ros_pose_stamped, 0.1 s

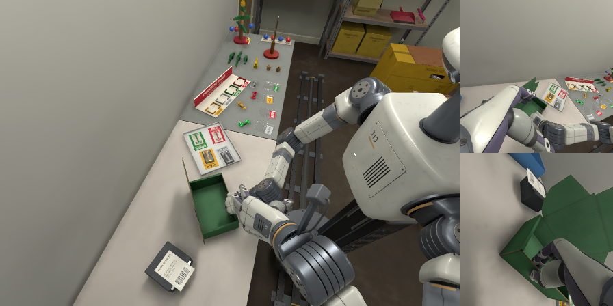R 504 -7 63, 11 -32 -94, 95 31 0, 0, tips 15 38 125, 24 53 126, 6 54 126, -10 40 66, -22 39 59. L 443 109 430, -30 -66 -69, -94 32 10, 96, tips 15 12 123, 21 -106 124, 4 -106 125, -13 -107 122, -28 -104 102. Base. Camera 538 325 909, -2 -59 -81, -100 1 2
right_pose: {position: {x: 0.5044, y: -0.0067, z: 0.0630}, orientation: {x: 0.579, y: 0.797, z: -0.101, w: 0.140}}
right_gripper: {position: 0.0005}
right_thumb: {thumb_x: 0.0153, thumb_y: 0.0380, thumb_z: 0.1251}
right_index: {index_x: 0.0241, index_y: 0.0534, index_z: 0.1259}
right_middle: {middle_x: 0.0061, middle_y: 0.0536, middle_z: 0.1258}
right_ring: {ring_x: -0.0101, ring_y: 0.0399, ring_z: 0.0662}
right_little: {little_x: -0.0215, little_y: 0.0389, little_z: 0.0592}
left_pose: {position: {x: 0.4432, y: 0.1087, z: 0.4299}, orientation: {x: 0.549, y: -0.738, z: 0.191, w: 0.344}}
left_gripper: {position: 0.0960}
left_thumb: {thumb_x: 0.0150, thumb_y: 0.0120, thumb_z: 0.1231}
left_index: {index_x: 0.0211, index_y: -0.1057, index_z: 0.1242}
left_middle: {middle_x: 0.0040, middle_y: -0.1062, middle_z: 0.1253}
left_ring: {ring_x: -0.0126, ring_y: -0.1069, ring_z: 0.1215}
left_little: {little_x: -0.0282, little_y: -0.1044, little_z: 0.1022}
base: {forward: 0.0000, left: 0.0000, turn_left: 0.000}

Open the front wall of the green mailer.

right_pose: {position: {x: 0.5003, y: -0.0145, z: 0.0620}, orientation: {x: 0.540, y: 0.824, z: -0.095, w: 0.144}}
right_thumb: {thumb_x: 0.0178, thumb_y: 0.0629, thumb_z: 0.1135}
right_index: {index_x: 0.0215, index_y: 0.0434, index_z: 0.1208}
right_middle: {middle_x: 0.0051, middle_y: 0.0430, middle_z: 0.1196}
right_ring: {ring_x: -0.0101, ring_y: 0.0399, ring_z: 0.0632}
right_little: {little_x: -0.0205, little_y: 0.0399, little_z: 0.0572}
left_pose: {position: {x: 0.4433, y: 0.1086, z: 0.4298}, orientation: {x: 0.549, y: -0.738, z: 0.191, w: 0.344}}
base: {forward: 0.0000, left: 0.0002, turn_left: 0.000}
